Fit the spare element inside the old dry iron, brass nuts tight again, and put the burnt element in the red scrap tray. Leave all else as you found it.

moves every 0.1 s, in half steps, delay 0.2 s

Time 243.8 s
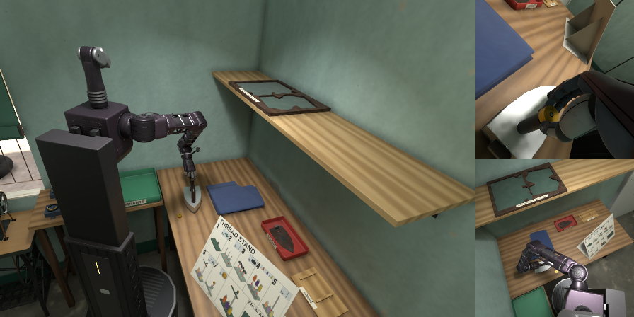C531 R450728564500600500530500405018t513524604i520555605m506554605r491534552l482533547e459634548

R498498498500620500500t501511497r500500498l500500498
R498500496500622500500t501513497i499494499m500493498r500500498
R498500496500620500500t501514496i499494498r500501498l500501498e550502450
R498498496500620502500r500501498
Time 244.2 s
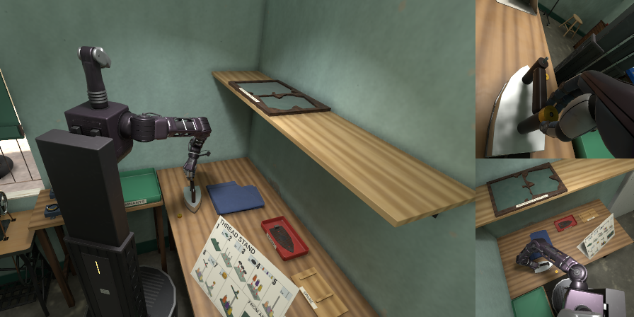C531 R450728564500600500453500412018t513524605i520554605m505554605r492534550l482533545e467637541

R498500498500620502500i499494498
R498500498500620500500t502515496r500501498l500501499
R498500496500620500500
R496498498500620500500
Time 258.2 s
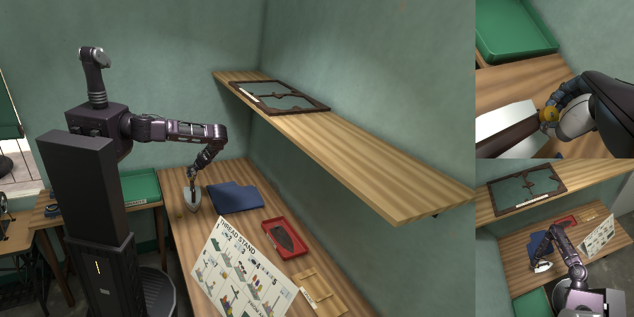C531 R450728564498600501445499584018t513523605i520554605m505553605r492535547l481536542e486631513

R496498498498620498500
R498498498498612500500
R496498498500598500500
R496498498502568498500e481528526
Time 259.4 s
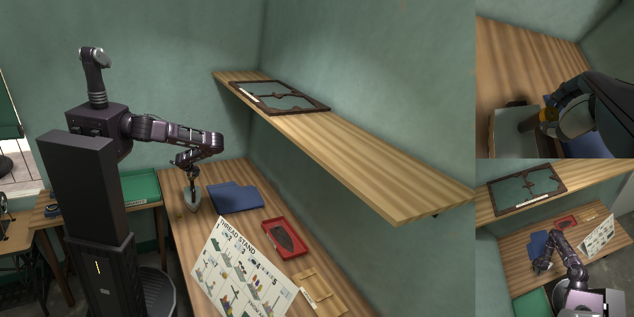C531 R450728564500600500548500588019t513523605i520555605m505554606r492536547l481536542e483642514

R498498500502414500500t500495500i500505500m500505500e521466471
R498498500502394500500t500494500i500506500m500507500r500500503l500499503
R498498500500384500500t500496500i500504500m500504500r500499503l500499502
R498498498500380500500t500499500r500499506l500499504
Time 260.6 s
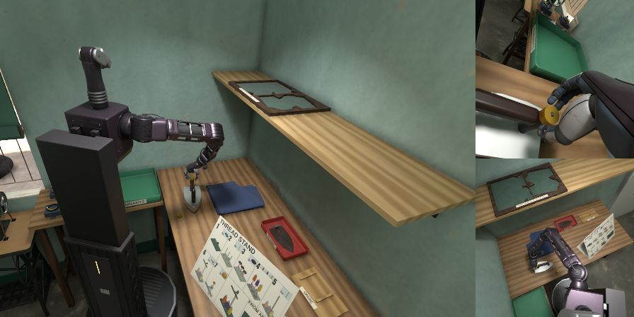C531 R450728563499600501400500491031t513518605i520561605m505561606r492534556l482533549e480635526

R494498501500380500500
R496498498500380498500
R496498498500380498500
R496498498500382498500
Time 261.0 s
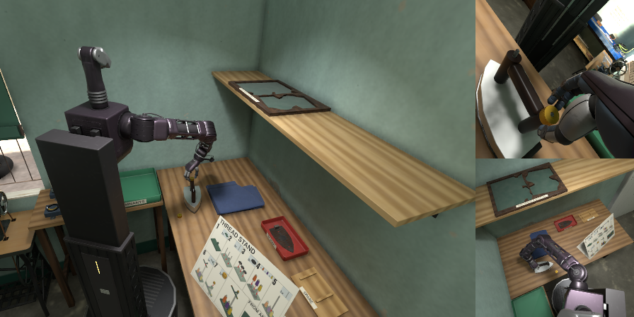C531 R450728564499600501439500421031t513518605i520561605m505561606r492534556l482533550e469638538

R494498499500380498500
R494500499500382498500
R496500498500396500500
R496498498500416500500
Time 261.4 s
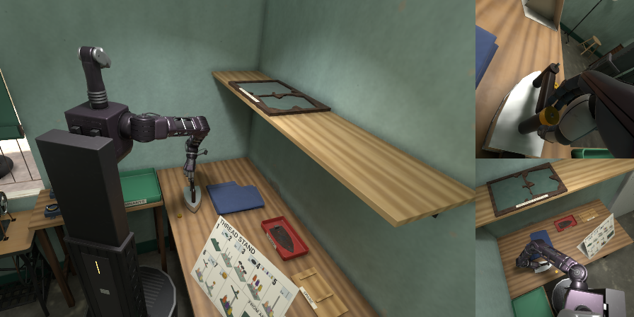C531 R450728564500600500516500401031t513518605i520561605m505561606r492534556l482533550e461636546

R498498498500448500500
hold
hold
hold
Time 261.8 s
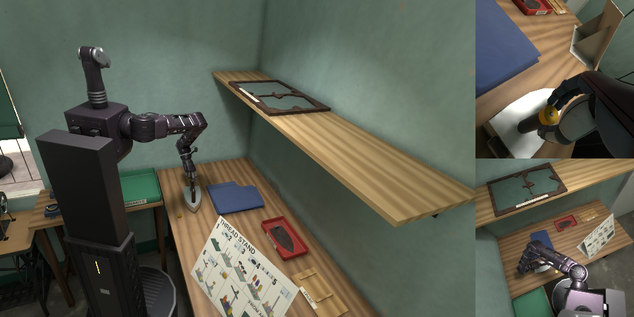C531 R450728564500600500553500415031t513518605i520561605m505561606r492534556l482533550e459633549

Rt500505500i500496500m500494500
hold
Rt500505500i500496500m500494499
Rt500505500i500496500m500494499
Rt499500500i500496500m500499500
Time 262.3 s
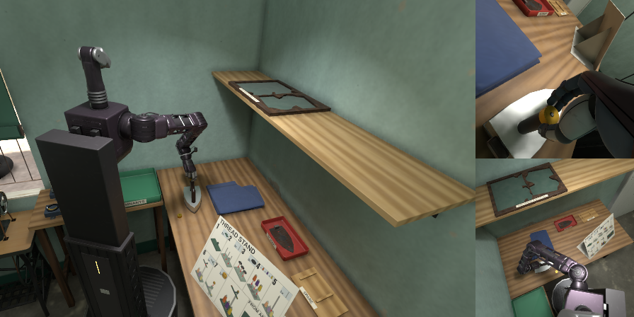C531 R450728564500600500553500415023t513521605i520558605m505556606r492534556l482533550e459633549

Ri500496500
Rt500504499i500499500m500498499
Rt501510498i499498499m500495498r500500499l500500499
Rt501512497i499497499m500494498r500500497l500500498
Rl501500498
R498498498500514500500l501500498
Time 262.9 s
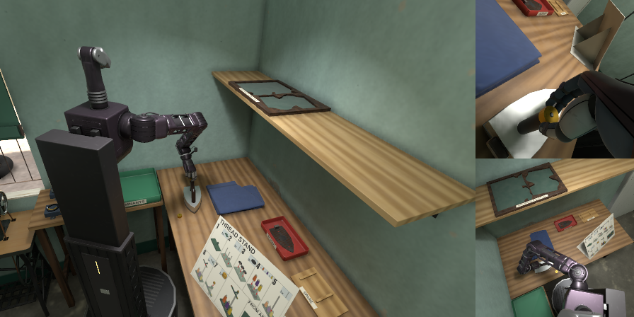C531 R450728564500600500553500415019t513523605i520555605m505554605r492534555l482533549e459633549

R498498498500540500500i499496499r500500498l501500498
R498500498500572500500r500500498e511512489
R498500498500598500500
R498498498500614500500i500496499r500500498l500500498
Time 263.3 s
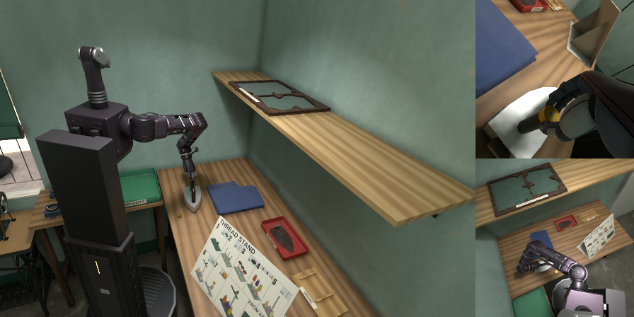C531 R450728564500600500538500407019t513524604i520555605m505554606r492534552l483533547e460635547

R498498496500618500500t501511497i500495498m500494497r500500498
R498500496500622500500t501512497m500493497r500500498l500500498
R498500496500620500500t501513496i499495498r500500498l500501499
R498498498500622500500t502514496i499495499l500501499
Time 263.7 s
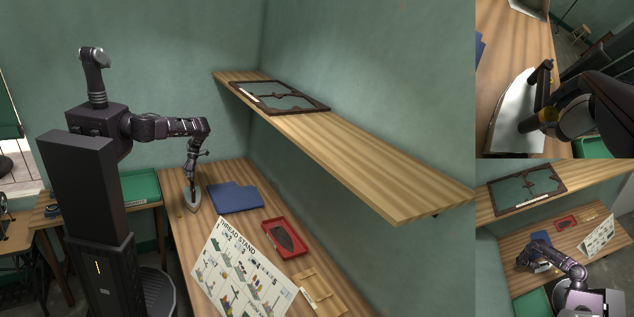C531 R450728564500600500463500407019t513523604i520555605m505554605r492533550l483533545e467638540

R498498498500620502500r499501499e557492433
R498498496500620502500l500501499
R498498496500620500500t501514496
R496498496500618500500
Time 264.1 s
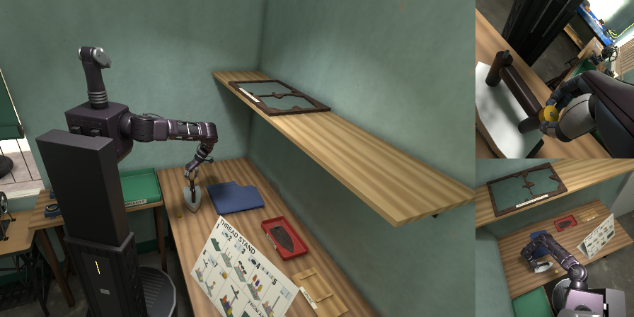C531 R450728564499600500406499465018t513524604i520555605m505554605r492534548l482534544e478637528

R496498496500620500500r500501499l500501499
R496498496502620500500
R494498499502620500500
R494498501502618502500e507480493
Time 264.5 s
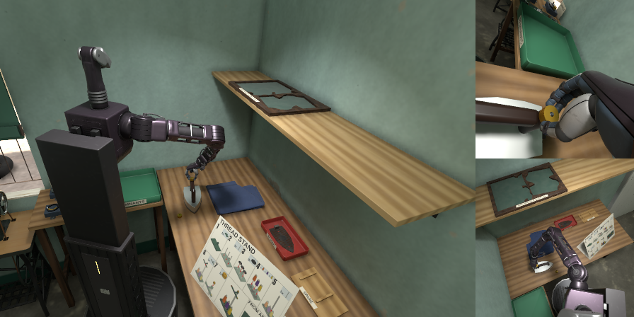C531 R450728564499600499411500546018t513524604i520555605m505554605r491535548l482535543e485633515

R494498501502622502500e504506485
R494498501500622500500e501540472
R496500498498620498500
R496500498498610498500
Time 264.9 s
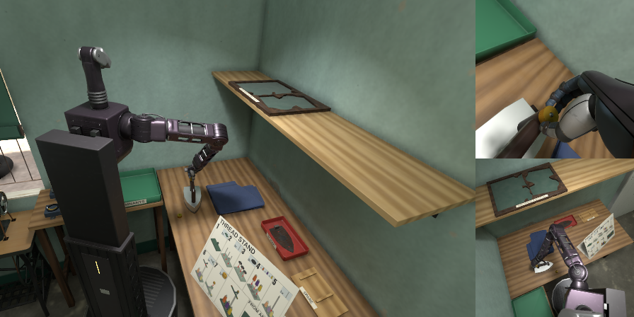C531 R450728564498600501474498597018t512523604i520554605m505553605r492535547l482535542e487634511

R496498498500598498500
R496498498500568498500
R496498498500534498500
Rt502510497i499497499m499495498r500501499
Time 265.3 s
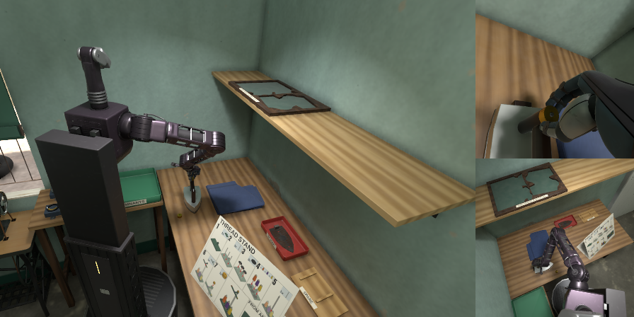C531 R450728564499600500538500592018t513524604i520554605m505554605r492535547l482535542e484641512

hold
Rt502510498
Ri499496499
R496500500500500500500
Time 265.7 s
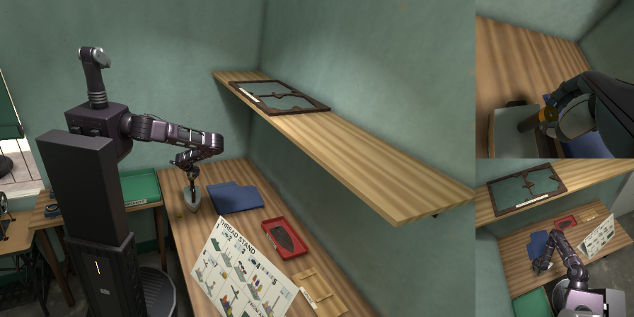C531 R450728564500600500552500586018t514524604i520555605m505554605r492536547l482535542e483643514

R496500500500498500500t500505499i500498499m500497499
R496500500500492500500t500500499i501500500m501500500
R498498500500478500500t500498500i500502500m500502500
R498498500500460500500t500496500i500504500m500504500
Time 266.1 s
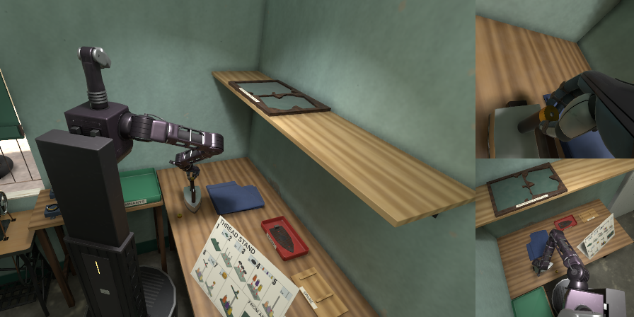C531 R450728564500600500550500587020t513523605i520556605m504555605r492536547l482535542e483643514

R498500500502436500500t500496500i500505500m500504500
R498500498502414500500i500503500m500503500e519466476
R500500498500400500500t500498500m500503500r500500501l500500502
R500498498500396500500r500498505l500499503
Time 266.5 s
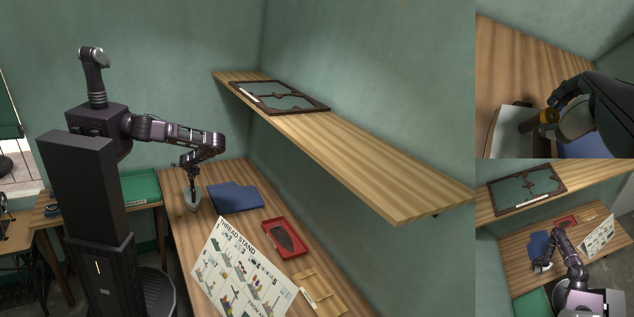C531 R450729564500600501512499599028t513519604i520560605m505559605r492536547l482535542e486638510

R498498500500394500500t499499500r500499504l501498505
R498498500500392500500i500501500m501501500r500499506l500499503
R498498500500400500500l501498503
R498498498500414500500r500499504l500499502
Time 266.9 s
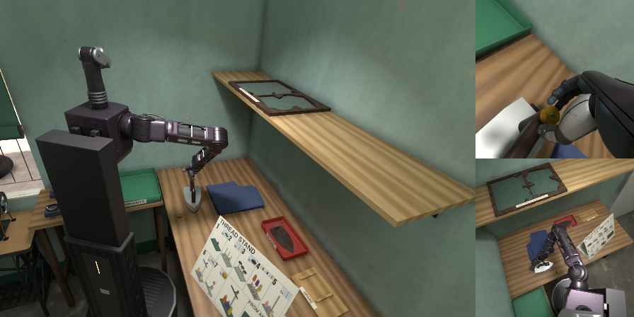C531 R450728564500600501443499582030t513518604i520560605m505561605r492534551l482534547e487632512

R498498498498440500500r500500502l501499502e489500525
R498498498498470500500
Rl500500501
hold
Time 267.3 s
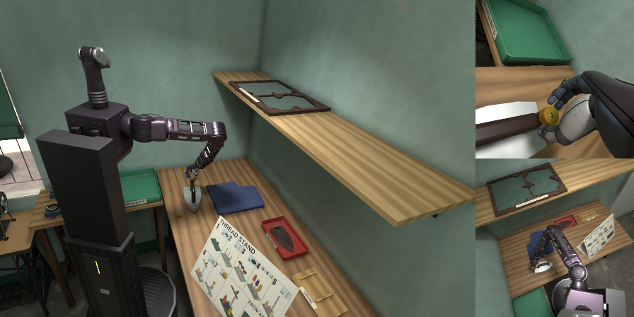C531 R450728564500600500414500550031t513518604i520561605m506561605r492534555l482532549e485631518

hold
R496498500500500500500t500505500i500496500m500495500l500500501
hold
Ri500496500m500495500
Rt500504500i500496500m500495500
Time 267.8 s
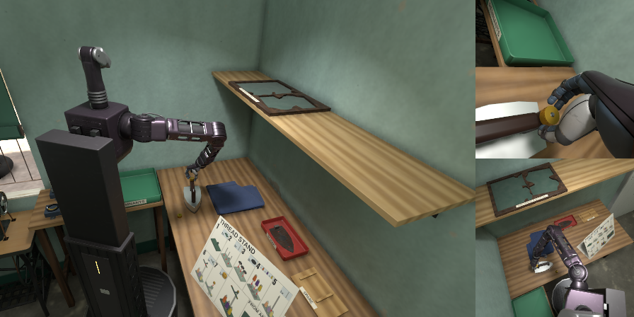C531 R450728564499600500413499550027t513520604i520559605m506559605r492534555l482532550e484631518

Rt500499500i500496500m500495500
Ri500496500m500499500
R498500498i500496500
Ri500496500
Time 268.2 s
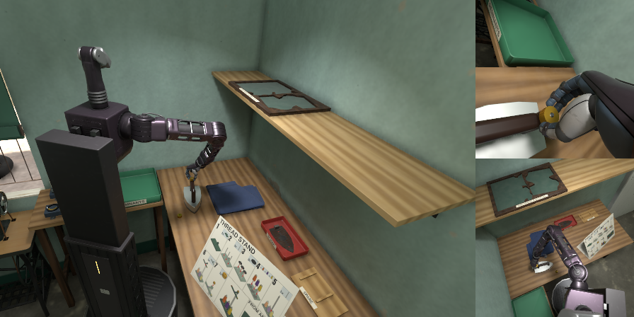C531 R450728564499600500413499550022t513521605i520554605m506555606r492534555l482532550e484631518

Rt501508498i499498499m500495498l500500499
Rt501515496i499495498m499491497r500500498l501500498
R498500498500502500500t501515496i499494498
R498498500500516500500r500500498l501501498
R498498500500534500500r500500498l501500498
R498498500500546500500r500500498
R498500500500552500500r500500498l500500498
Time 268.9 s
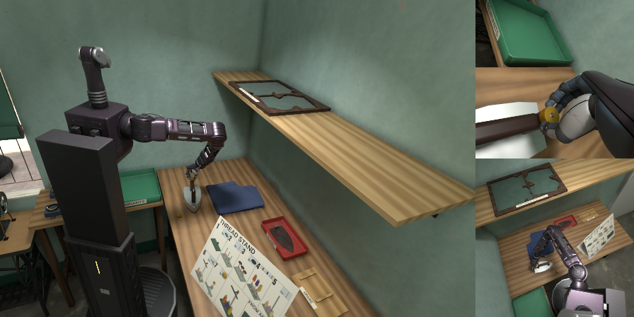C531 R450728564499600500417499556018t512523604i520553605m505554605r492534553l483533548e485631517

R498500500500554500500
R498498500500554500500r500500498l500500498
R498498500500554500500
R498498500500554500500r500500498l500501498
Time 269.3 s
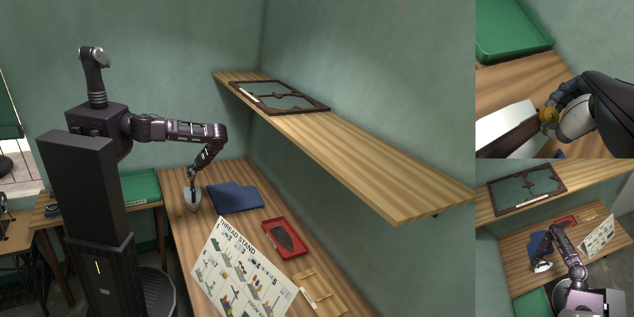C531 R450728564499600500442499581018t512523604i520553605m505554605r492534551l482533546e487631513

R498500500500554500500
R498500500500552500500
R498498500500552500500r500501499l500501499
R498498500500554498500
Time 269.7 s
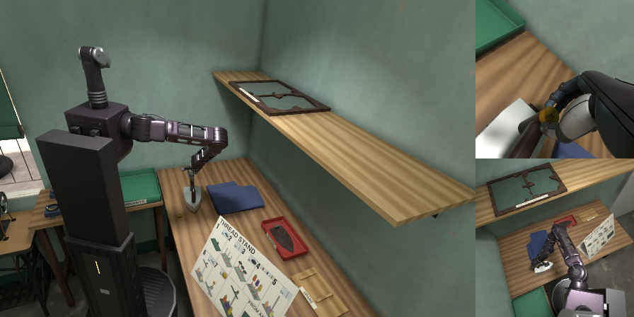C531 R450728564499600500475499597018t512523604i520553605m505554605r492534549l482534544e487635509

R498500500500554498500e493518507
R500500500500552500500t505515496i498494498m500491496r499501499
R500500500500546500500t506517495i498493497m500490495l500501500
R500498498500538500500t507519494i498492497m500488495
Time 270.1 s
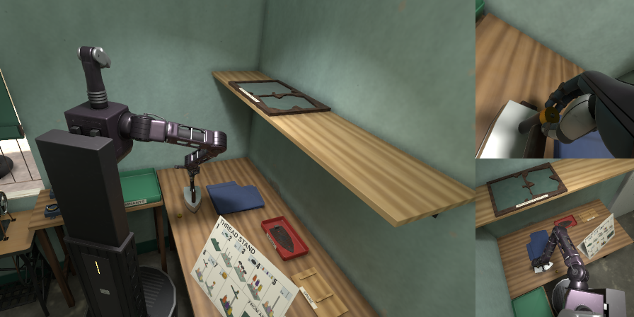C531 R450728564500600500506500600018t510523604i521552605m505554606r492535548l482535543e486638509

R500498498500524498500r500501499
hold
hold
R500500498500500500500
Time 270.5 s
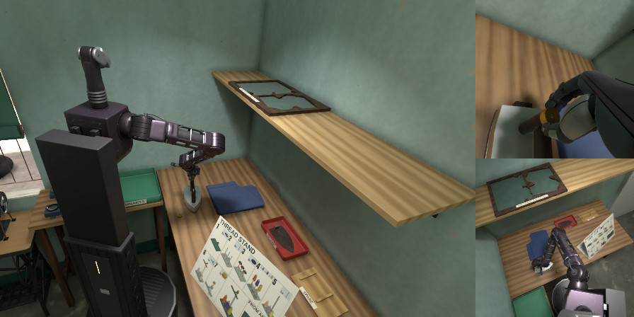C531 R450728564499600501533500595017t511523604i520552605m506555606r491536547l482535543e484641511

hold
R498498498
hold
hold
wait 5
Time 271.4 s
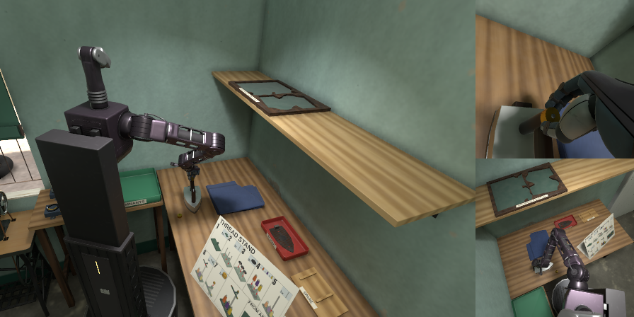C531 R449728564499600500533500595018t512523604i520552605m506555606r492536547l482535543e484641511

Rt504513496i499495498m499491496
Rt501504499i500499500m500497499
Rt500499500i500501500m500501500
Rt500497500i500503500m500503500
Rt500495500i500506500m500506500
Rt501490500i500512500m500510499r500500501l500500502
Rt501493500i499511500m500507499r500498505l500498504
R496500500i499506500r500499504l501498505
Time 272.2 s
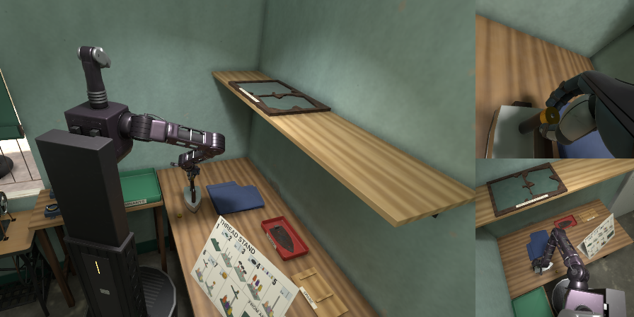C531 R450728564500600500533500594030t512518604i521559605m506562606r492536547l482535543e484641511

Rm499500500r500498505l500499503
Rr500499504
R498496500500496500500r500499504l500500501
R500480500500482500500r500500502l500500501
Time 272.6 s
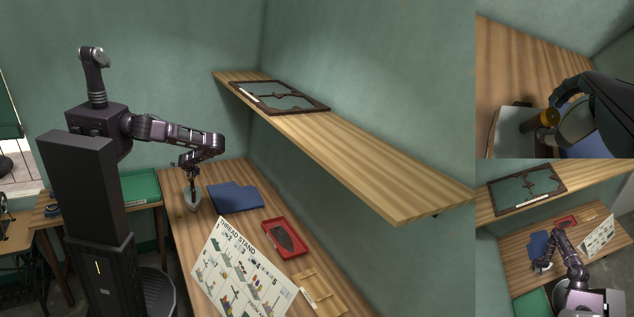C531 R449728564500600501533500594039t513514604i520565605m505565605r492534553l482534548e484641511

R501464492500462500500r500500501
R494456464500438500500l500500501
R484460433500422500500
R475482404500412500500l501499501
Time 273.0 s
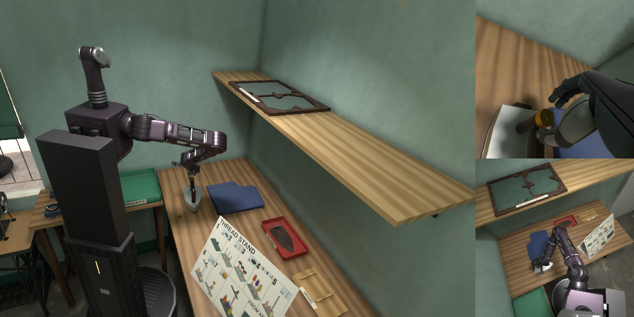C531 R449723562500600500510500600039t513514604i520565605m505565605r492534555l481534549e488635506

R471512391500408500500l501499501
R473542394500408500500
R475564404500408500500
R478582414498408500500
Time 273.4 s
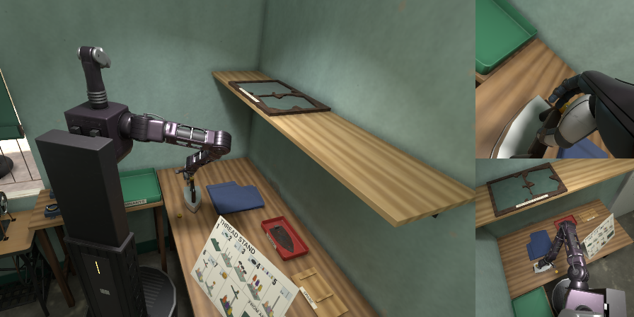C531 R445723542500600501451499587039t513514604i520565605m505565605r492534555l482533550e491630493

R479590424498410500500
R481592428498412500500
R482584434498420500500
R486564449498438500500
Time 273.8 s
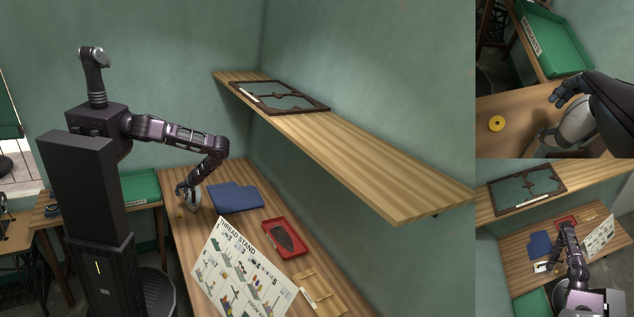C531 R441741526500600500409500542039t513514604i520565605m505565605r492534555l482533550e488640497

R490542467500458500500
R494522483500478500500
hold
hold
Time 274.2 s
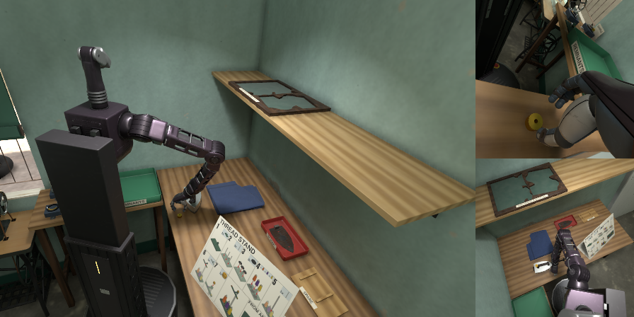C531 R439750518499600500401499511039t513514604i520565605m505565605r492534555l482533550e485647501

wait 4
R498498502
hold
hold
R498502500
R498514500
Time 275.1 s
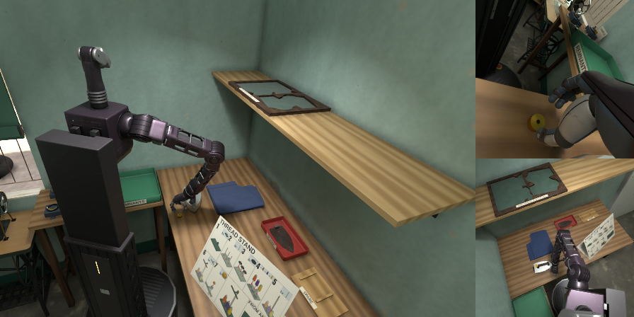C531 R439750519499600500401499511039t513514604i520565605m505565605r492534555l482533550e485647502

R498524500
R498528500
R498526500
R498524500
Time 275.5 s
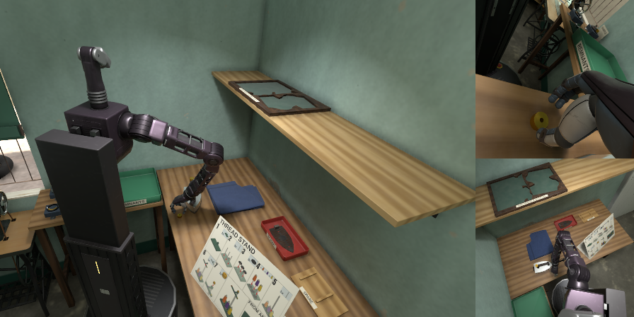C531 R439754519499600500401499511039t513514604i520565605m505565605r492534555l482533550e483650502

R500520500
R498512500
hold
hold
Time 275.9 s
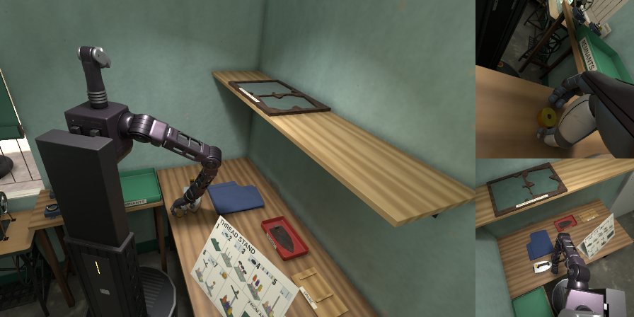C531 R439758519499600500401499511039t513514604i520565605m505565605r492534555l482533550e481654501

hold
Rt500504500i500496500m500495500
hold
Rt500504500i500496500m500495500
Rt500504500i500496500m500495500
Ri500496500m500495500
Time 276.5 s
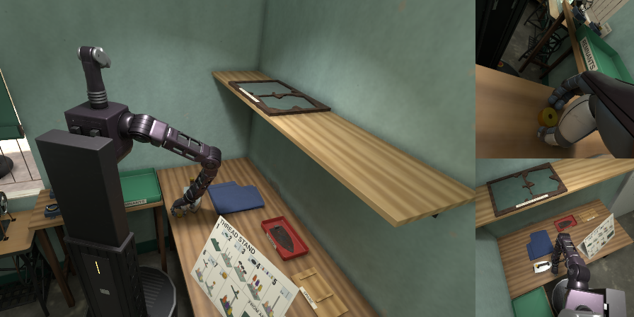C531 R439758519499600500401499511032t513517604i520561605m505561605r492534555l482533550e481654501

Rt500503500m500495500
Rt500503500i500496500m500495500
Rm500495500
Rt500503500i500496500m500495500
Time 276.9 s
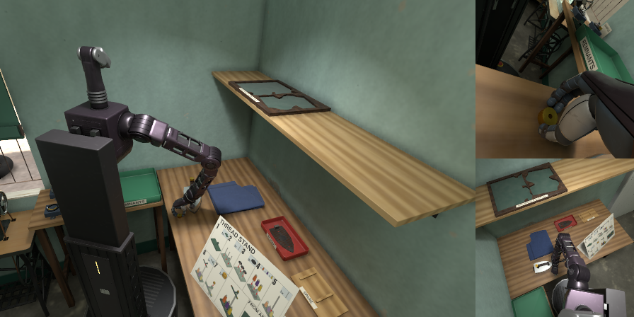C531 R439758519499600500401499511024t513520604i520557605m505555605r492534555l482533550e481654501

Rt500499500i500496500m500500499
Ri500496500m500501499
Rt500501500i500500501m500499499
Rt500507499i500500499m500496499
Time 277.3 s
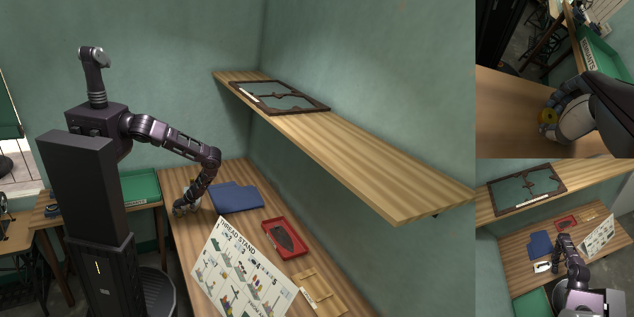C531 R439758519499600500401499511021t513519604i520553605m505553605r492534555l482533550e481654501

Rt501512498i499497499m500494499r500500498l500500498
Rt500509499i499497499
Rt500509498i499496499m500494498r500500497l501500498
Rl501500498
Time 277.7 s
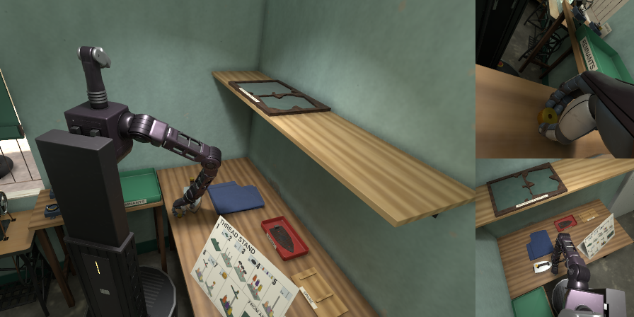C531 R439758519499600500401499511019t513521604i520553605m505552605r492534554l482533549e481654501

Rr500500498
Rr500500498l500500498
R498498500
R498484500i500497499r500500498l500500498
R500468502500498500500
R500458504500486500500r500500498l500501498
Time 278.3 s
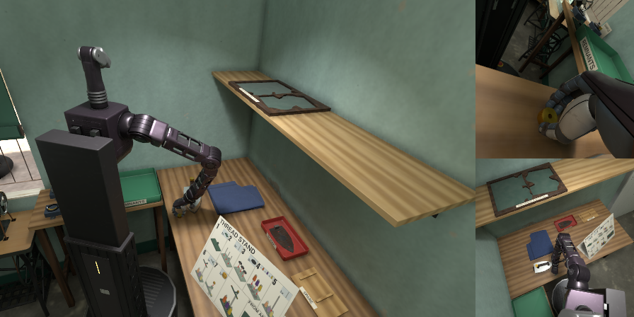C531 R439758519499600500401499511019t513521604i519553605m505552605r492533551l482533546e482653501

R501454506500470500500e513462525
R503448510500446500500e509458539
R508440513500426500500t500510498i499496499r500501499l500501499e506460538
R512436517498414500500t500512497m500493497e503468528
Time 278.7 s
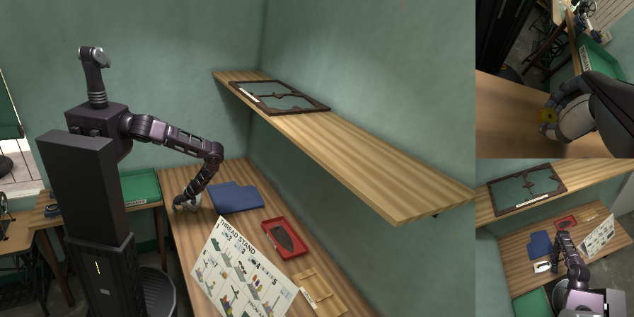C531 R440750519499600500400499497019t513521604i520553605m505552605r492533549l482534544e484645506

R514436516498408498500t500513497i499495499e501472528
R514434516500406498500r500501499e499474528
R512436517500406498500l500501500e496478533
R512434519500406500500i499495498m499492497e492476537
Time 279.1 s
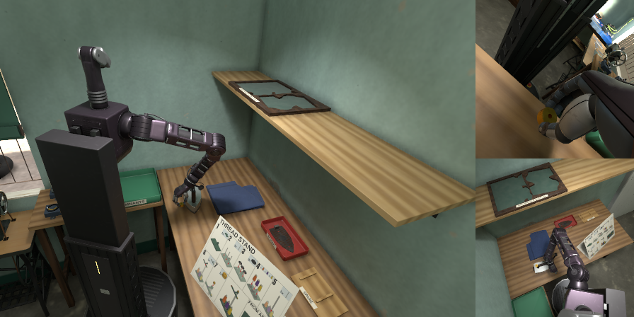C531 R442738522499600500418499442018t513522604i520553605m505552605r492534548l482535543e485639512

R514436520498406500500e489474544
R519444526498406500500r499501500e484470552
R524454533500408498500e481466557
R531468541500406498500
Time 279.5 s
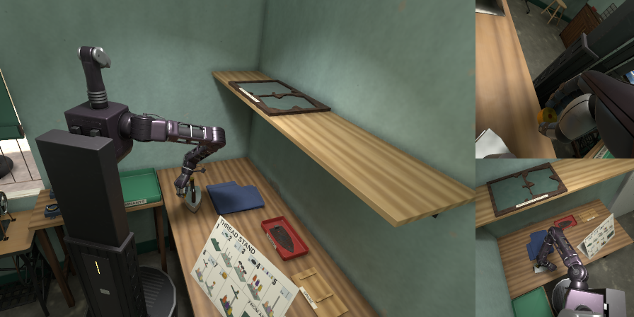C531 R446725526500600500468500405018t513522604i519553605m505551605r492535547l482535543e483634519

R535482544498408500500e474474553
R533496542498418500500e472476552
R526504535500434500500
R517514522500460498500
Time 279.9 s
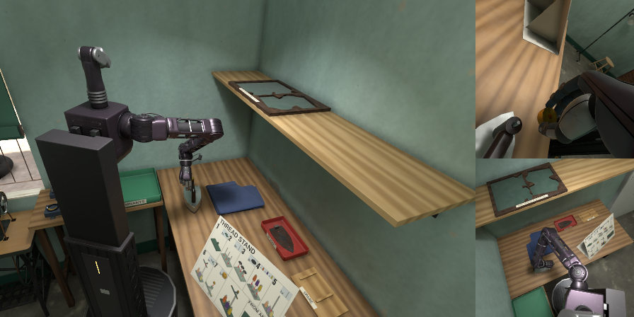C531 R453720534500600500530500405018t513522604i519553605m504551605r491536547l482536543e478628530

R507518509500482498500
R502514502
R498506500500498500500
hold
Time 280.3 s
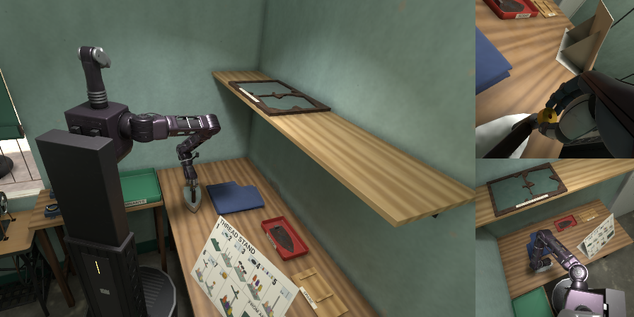C531 R456722538500600499553499415018t513522604i519553605m504551605r491536547l482536543e476629533

hold
R498498498
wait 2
R498498496
hold
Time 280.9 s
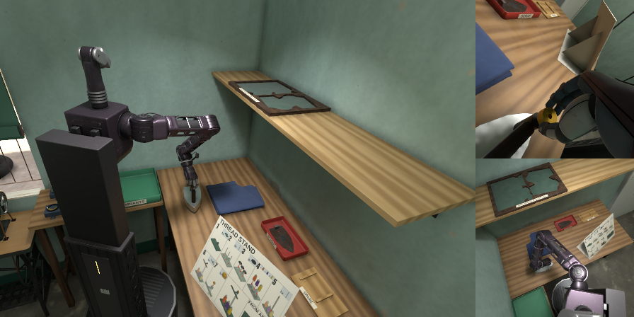C531 R456723538500600499553499415018t513522604i519553605m504551605r491536547l482536543e476629534

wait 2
R500502498
R502506498t499513497i500496499r500501499
R502508496
R500508498
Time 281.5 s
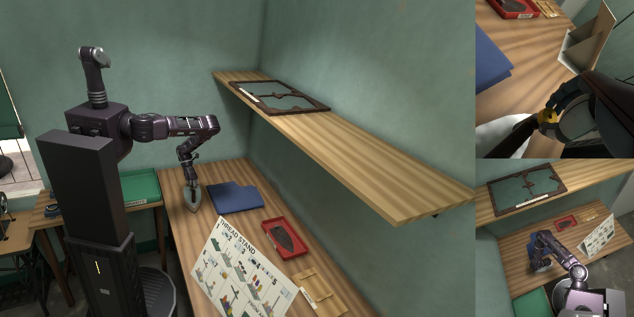C531 R456723538500600499553499415018t513522604i519553605m504551605r491536547l482536543e476630533

R498510498
R498510498t499510497i499497499m500493497
R498510498t499508498i500498499m501494497
R498510500
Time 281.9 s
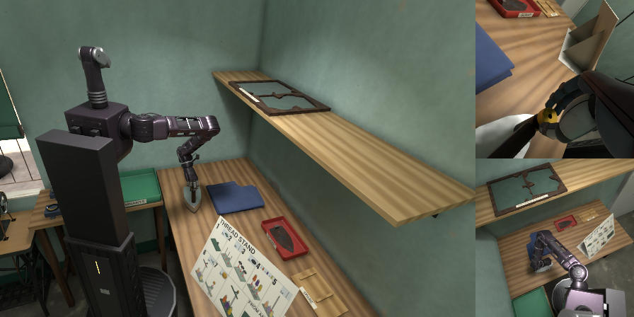C531 R456725537500600499553499415018t513522605i520553605m504552605r491536547l482536543e475631533

R498508500m500494497
Rt500509498
hold
Rt500511497i499497499m500493497
